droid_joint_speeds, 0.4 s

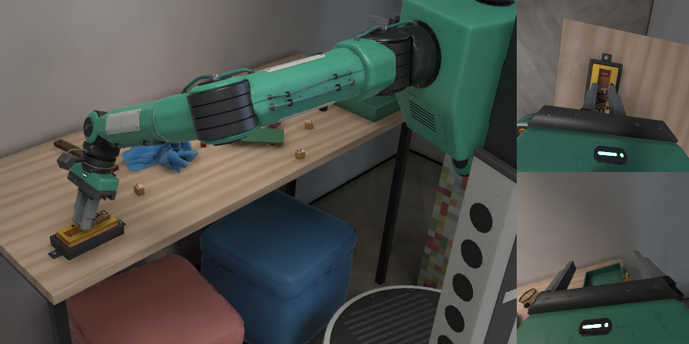R joints 11 -9 8 126 25 -57 161, 635 -205 995, 96 27 -7, 26 -96 -14, 110. L joints 79 106 -106 91 -112 66 101, 273 829 797, -11 36 -93, 96 29 0, 21. Torso joints 585. Base. Camera -898 1063 1648, 74 -41 -53, -47 -88 4

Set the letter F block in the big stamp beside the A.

[0.00, 0.00, 0.00, 0.00, 0.00, 0.00, 0.00, 0.00, 0.00, -0.01, -0.01, 0.00, 0.00, -0.01, 0.01, 0.62, 0.000, 0.000, 0.000, 0.000]
